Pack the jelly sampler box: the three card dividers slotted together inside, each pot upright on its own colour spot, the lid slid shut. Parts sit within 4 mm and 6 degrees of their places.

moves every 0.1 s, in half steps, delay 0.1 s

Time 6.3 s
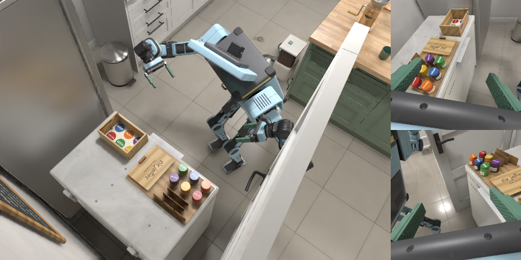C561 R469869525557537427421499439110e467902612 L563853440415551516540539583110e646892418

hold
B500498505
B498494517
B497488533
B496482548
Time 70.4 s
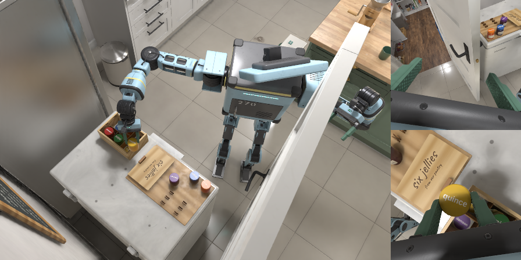C561 R424895451505591459401500487049e452838543 L663829430434550444460540582110e729872473

R469502522
R495500503
hold
hold
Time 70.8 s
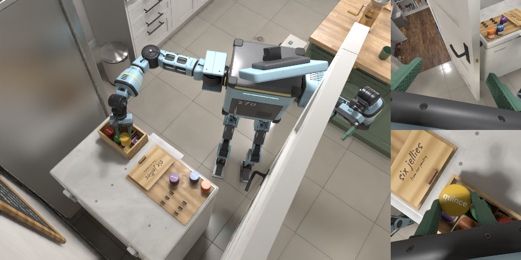C561 R417896455505591459401500488049e452838544 L663830430434550444460539582110e729873473

hold
R500520500
R500542500e498512496
R500556500e498508493
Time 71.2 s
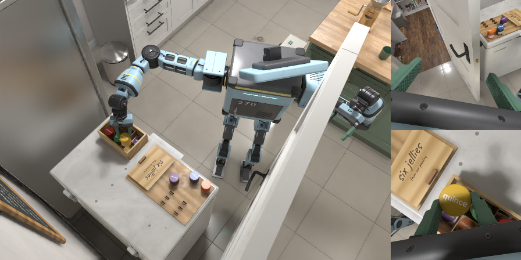C561 R417899455505591459401500488049e452839543 L663830430434550444460540582110e729872473

R500558500e496504489
R502562501
R500556500
R502556501
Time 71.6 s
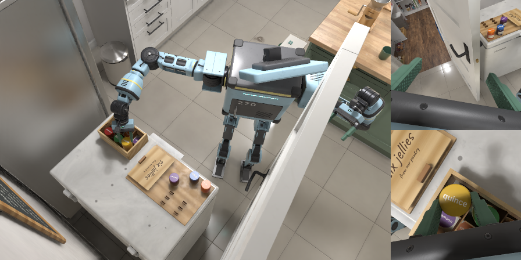C561 R417912455505591459401500488049e451840540 L663829430435550444460540582110e729872473

R500546500
R500534500
R499522502
R500510503
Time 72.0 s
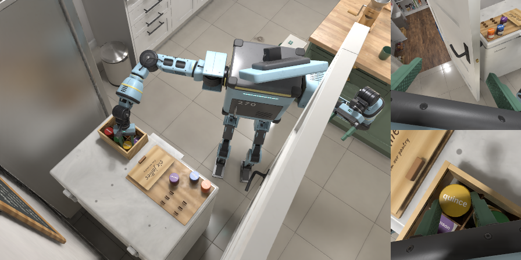C561 R417921455505591459401500488049e450841538 L663830430434550444460540582110e729872473

R502502501
hold
hold
R500500500501498498510
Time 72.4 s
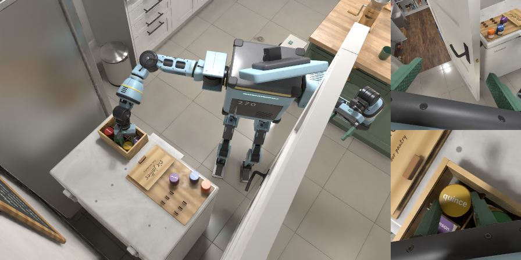C561 R417922456505591459401500488049e450841538 L663830430434550444460540582110e729872473

R500500500501498498505
R500500500500500500500
hold
R499486507
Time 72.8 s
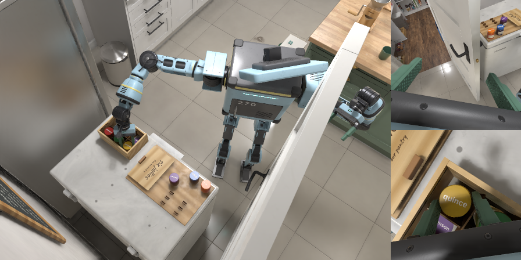C561 R417922456505591459401500488054e450841537 L663830430434550444460539582110e729872473

R498458519
R497430523
R500416516500498500500e511496534
R511424499501490498500e504500514
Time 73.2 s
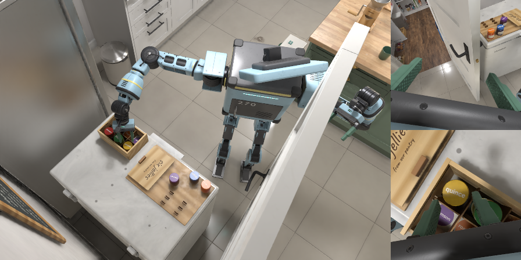C561 R417909459505591459401500487054e452839544 L664829430434550444460540582110e729872473

R531446478503476500500e498502493
R545472467504466501500
R549490462504462501500
R548498464504462501500
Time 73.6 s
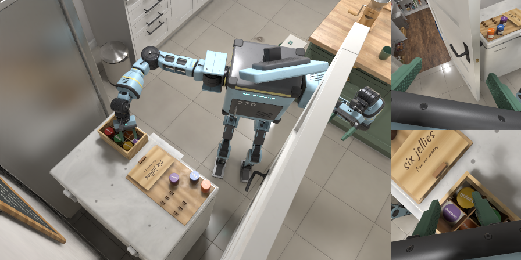C561 R425901453514592464406501465054e451839541 L663830430434550444460539582110e729872473

R548502464503462503500
R546502465503462503500
R546504465503462503500
R546504465503462503500
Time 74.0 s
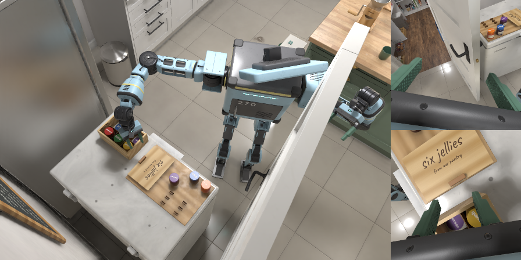C561 R435902445522593471420500440054e449840532 L663830430435550444460540582110e729872473

R546502465503462503500
R546502465503462503500
R546502465503462503500
R545502464502464504500
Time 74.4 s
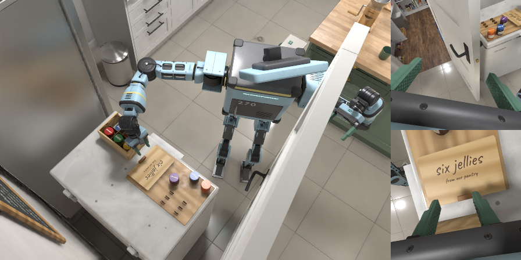C561 R447902437527595482444500417054e448841522 L663830430435550444460540582110e729872473

R545502464502464504500
R545502467502462504500
R543502466502462504500
R543502466502464504500
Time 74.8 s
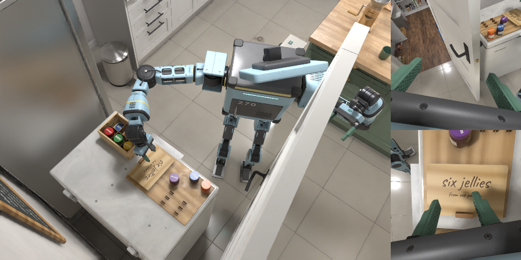C561 R455903430528595490466500406054e448842511 L663830430435550444460540582110e729872473

R545502464501464506500e507496444
R545502464501462506500
R543502466499462504500
R543506466500462503500
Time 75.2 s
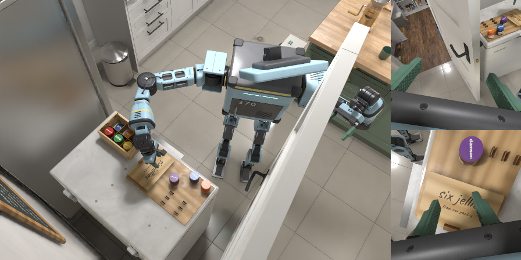C561 R465903422526596498494500400054e450842499 L664830430435550444460539582110e729872473

R543502466499464504500
R543504466501464506500
R542506465499462504500
R543510463499462504500
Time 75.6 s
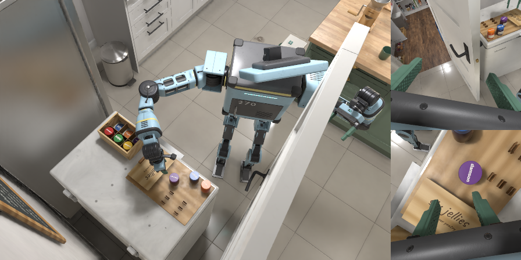C561 R474904414523597505523500403054e453843487 L663830430435550444460540582110e729872473

R543514463499462504500
R537530471499470504500
R522552482499482502500
R509550492499490502500
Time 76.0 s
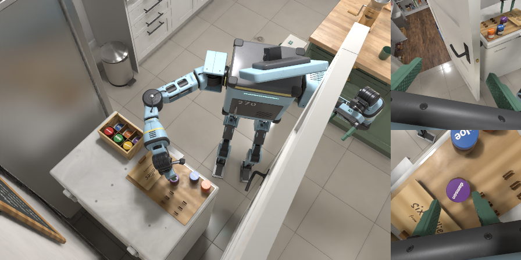C561 R481911408519598509544500410054e458846477 L664830430435550444459539582110e729872473

R503524497
R501504498
hold
hold
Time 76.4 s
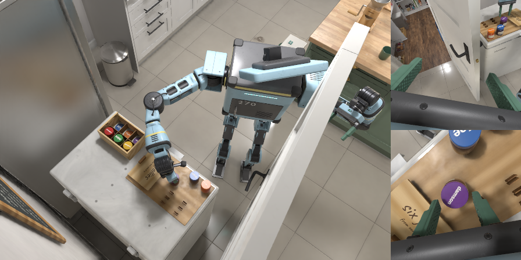C561 R482914408518598509546500411054e459847476 L664829430434550444460540582110e729872473

R500516503500500500512
R501532506e500504500
R502534504
R501524498
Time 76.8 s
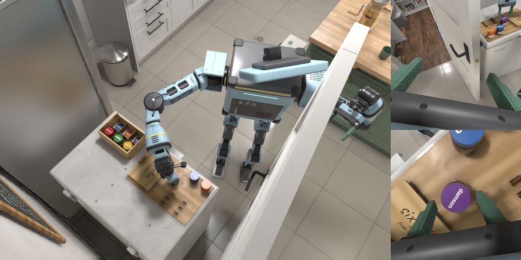C561 R482920408518598509546500411066e459848476 L663830430434550444460539582110e729873473

R500516500
hold
hold
hold
R500500500501500498460
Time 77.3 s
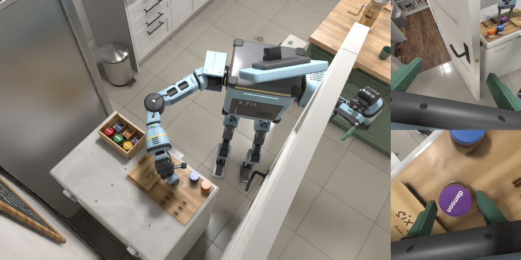C561 R482922408518598509546500411066e459849476 L663829430434550444460540582110e729872473

R500500500501500498460
R500500500500500500460
R500500500500500500460
R500492500498500499490
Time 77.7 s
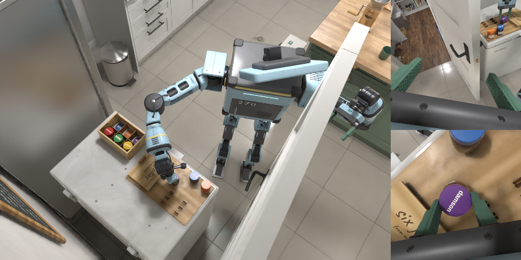C561 R482922408519598510546500411049e459849476 L663830430434550444460540582110e729872473

R500456500500500500490
R500416500500500500490
R499398502
R494400508500502500500
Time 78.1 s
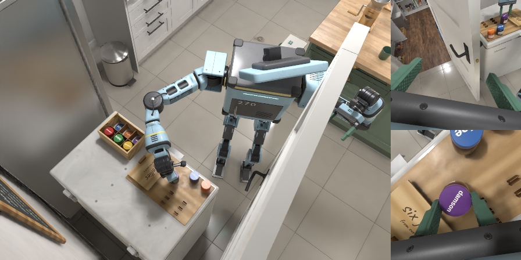C561 R482910408519598509546500411049e458844478 L663829430434550444460540582110e729872473

R477412525500504500500
R458432548500508500500
R440462567500512500500
R428488578500512500500
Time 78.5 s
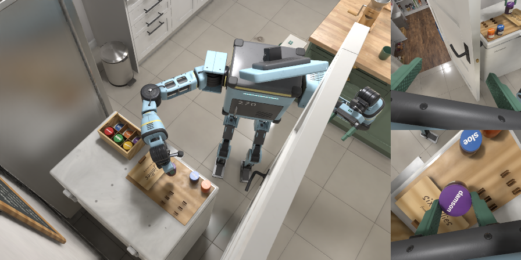C561 R475893416519598508541499409049e452839489 L664830430434550444460539582110e729873473

R424502580501512498500
R426506581503514500500
R426506581502514501500
R426504581500514500500
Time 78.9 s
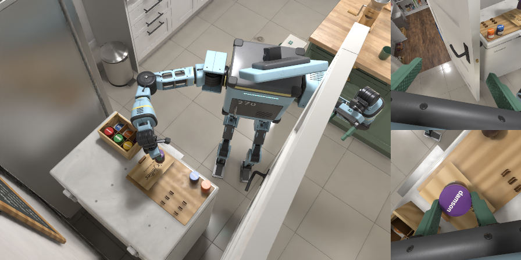C561 R459893434520598507532500405049e448840509 L663830430434550444460539582110e729873473

R426504581500514500500
R426504581502514501500
R426504581502512501500
R426504581500512500500
